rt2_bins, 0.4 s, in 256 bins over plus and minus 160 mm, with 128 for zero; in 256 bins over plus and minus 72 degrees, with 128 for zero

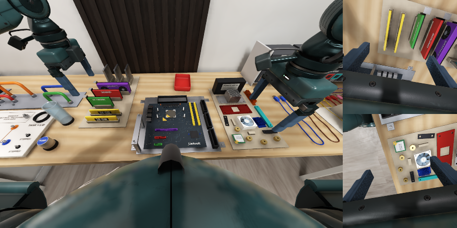R 324 -268 190, 1 0 -100, 100 5 1, 110. L 460 317 192, 0 0 -100, 100 3 0, 110. Base. Head 0 50. Camera 106 0 432, 64 0 -77, 0 -100 0

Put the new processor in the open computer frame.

0 127 128 107 128 128 128 88 128 128 128 128 128 128 0 128 128 128 128 128
